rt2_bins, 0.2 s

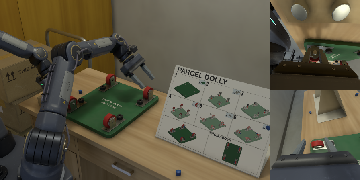R 639 -200 865, 11 -72 -68, -98 1 -17, 66. L 379 55 810, -1 -65 -76, 100 -2 -1, 28. Base. Camera -411 -912 1550, 70 52 -50, 59 -81 -2

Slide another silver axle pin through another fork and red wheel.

0 128 128 128 128 128 128 102 128 129 131 128 128 128 190 128 128 128
